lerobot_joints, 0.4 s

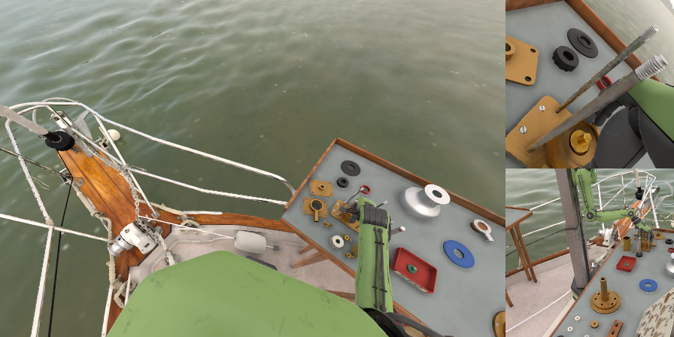R joints 2 17 95 -62 18, 490 -307 57, -3 -11 -99, 96 -27 0, 61, tips 15 7 124, 23 80 125, 6 86 125, -10 40 66. Torso joints 920. Base. Camera 111 25 773, 52 19 -83, 34 -94 0
{"j1.pos": 1.6, "j2.pos": 17.2, "j3.pos": 94.5, "j4.pos": -62.3, "j5.pos": 18.0, "grip.pos": 64, "thumb_x.pos": 15.1, "thumb_y.pos": 6.8, "thumb_z.pos": 124.5, "index_x.pos": 22.7, "index_y.pos": 80.1, "index_z.pos": 125.2, "middle_x.pos": 6.4, "middle_y.pos": 85.9, "middle_z.pos": 125.2, "ring_x.pos": -9.9, "ring_y.pos": 40.3, "ring_z.pos": 65.6, "t1.pos": 919.9, "forward.pos": 0.0, "left.pos": 0.0, "turn_left.pos": 0.0}

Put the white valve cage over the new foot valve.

{"j1.pos": 2.8, "j2.pos": 18.5, "j3.pos": 101.5, "j4.pos": -71.1, "j5.pos": 20.1, "grip.pos": 67, "thumb_x.pos": 15.2, "thumb_y.pos": 7.8, "thumb_z.pos": 124.6, "index_x.pos": 24.4, "index_y.pos": 87.8, "index_z.pos": 125.5, "middle_x.pos": 6.1, "middle_y.pos": 86.4, "middle_z.pos": 125.2, "ring_x.pos": -9.9, "ring_y.pos": 40.4, "ring_z.pos": 65.7, "t1.pos": 919.8, "forward.pos": 0.2, "left.pos": 0.0, "turn_left.pos": 0.1}
